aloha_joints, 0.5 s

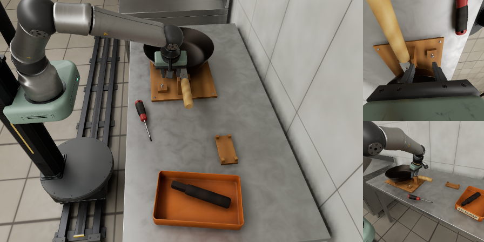R joints 54 43 58 93 -17 64 -85, 565 -68 132, 0 35 -94, -100 3 1, 46. Torso joints 441. Base. Camera 519 -885 801, 7 65 -76, 99 -10 0
[0.943, 0.749, 1.014, 1.619, -0.288, 1.112, -1.475, 0.42, 0.441, 0.000, 0.000, 0.000]

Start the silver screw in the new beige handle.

[0.682, 0.596, 0.812, 1.869, -0.531, 0.908, -1.112, 0.42, 0.441, 0.000, 0.000, 0.000]
